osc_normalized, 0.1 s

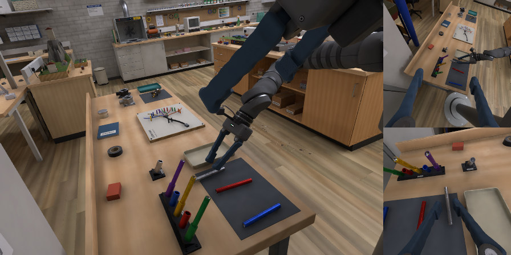R 552 -106 53, 51 47 -72, 67 -75 0, 30. L 418 197 429, 50 -47 -73, -65 -76 4, 124. Camera 405 497 524, 29 -83 -47, -96 -28 -10

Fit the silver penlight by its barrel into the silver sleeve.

[0.005, 0.004, -0.013, 0.000, 0.000, 0.000, 0.52, 0.000, 0.000, 0.000, 0.000, 0.000, 0.000, -1.00]
